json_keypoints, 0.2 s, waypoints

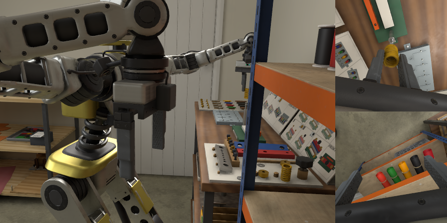R 291 -391 221, 0 0 -100, 0 100 0, 110. L 383 521 191, 0 -1 -100, -97 26 -1, 25. Base. Camera 464 -788 399, -31 92 -24, 94 33 2
{"right": {"points": [291.3, -391.4, 340.6, 291.4, -456.3, 220.6, 291.5, -326.3, 220.6]}, "left": {"points": [382.6, 522.3, 311.4, 361.0, 526.6, 191.3, 404.5, 514.9, 191.6]}, "base": [0.0, 0.0, 0.000]}

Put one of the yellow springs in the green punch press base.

{"right": {"points": [291.3, -391.5, 340.5, 291.3, -456.5, 220.5, 291.3, -326.5, 220.5]}, "left": {"points": [386.2, 530.9, 300.5, 376.8, 533.3, 180.4, 396.5, 528.0, 180.5]}, "base": [-0.1, 0.0, 0.000]}
